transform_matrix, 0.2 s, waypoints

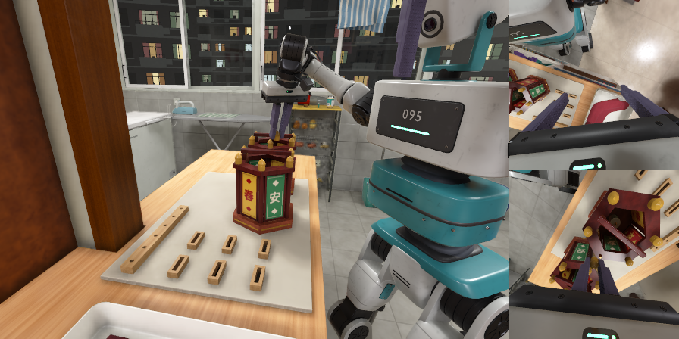R 333 -316 268, 1 -33 -94, 100 4 0, 20. L 330 200 455, 0 0 -100, 0 100 0, 128. Base. Camera 645 440 442, -28 -90 -34, -95 30 1
right matrix: -0.037 0.999 0.010 0.333 0.943 0.038 -0.331 -0.316 -0.332 -0.003 -0.943 0.268; gripper: 0.020
left matrix: -1.000 -0.001 0.001 0.330 -0.001 1.000 -0.002 0.200 -0.001 -0.002 -1.000 0.455; gripper: 0.128
base: 0.000 0.000 0.000

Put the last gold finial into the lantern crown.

right matrix: -0.035 0.999 0.014 0.351 0.939 0.038 -0.342 -0.331 -0.342 0.001 -0.940 0.252; gripper: 0.000
left matrix: -1.000 -0.001 0.000 0.330 -0.001 1.000 -0.001 0.200 0.000 -0.001 -1.000 0.455
